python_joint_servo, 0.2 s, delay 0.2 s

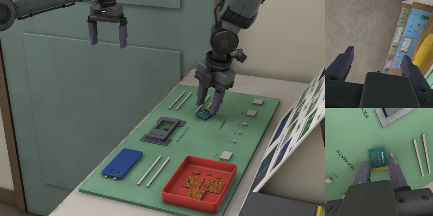R joints 37 77 -90 107 -33 -13 -56, 280 -376 47, 8 21 -97, 29 93 22, 38. L joints 14 -8 -27 86 -2 -101 30, 463 17 126, 0 0 -100, 0 -100 0, 94. Torso joints 622. Base. Camera -965 -754 661, 83 34 -43, 37 -93 -2
right.servo_j([0.644, 1.337, -1.563, 1.866, -0.578, -0.234, -0.974])
right.gripper.move(0.038)
left.servo_j([0.238, -0.131, -0.472, 1.493, -0.031, -1.764, 0.519])
left.gripper.move(0.094)
torso.move(0.622)
base.move(0.000, 0.000, 0.000)

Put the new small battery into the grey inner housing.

right.servo_j([0.640, 1.331, -1.564, 1.858, -0.573, -0.234, -0.975])
